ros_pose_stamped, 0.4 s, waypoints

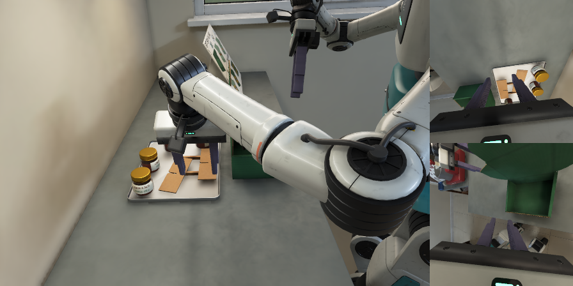R 348 23 221, -12 60 -79, 26 -75 -60, 34. L 493 313 128, 15 -34 -93, 91 41 0, 60. Base. Camera 201 795 523, 39 -77 -51, -90 -43 -5
right_pose: {position: {x: 0.3481, y: 0.0226, z: 0.2212}, orientation: {x: -0.936, y: -0.145, z: 0.014, w: 0.320}}
right_gripper: {position: 0.0342}
left_pose: {position: {x: 0.4928, y: 0.3132, z: 0.1284}, orientation: {x: 0.531, y: 0.826, z: -0.102, w: 0.160}}
left_gripper: {position: 0.0604}
base: {forward: 0.0000, left: 0.0000, turn_left: 0.000}

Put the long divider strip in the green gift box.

right_pose: {position: {x: 0.3482, y: 0.0224, z: 0.2211}, orientation: {x: -0.936, y: -0.145, z: 0.014, w: 0.319}}
left_pose: {position: {x: 0.5460, y: 0.2067, z: 0.0876}, orientation: {x: 0.539, y: 0.836, z: -0.057, w: 0.089}}
base: {forward: 0.0002, left: 0.0000, turn_left: 0.000}
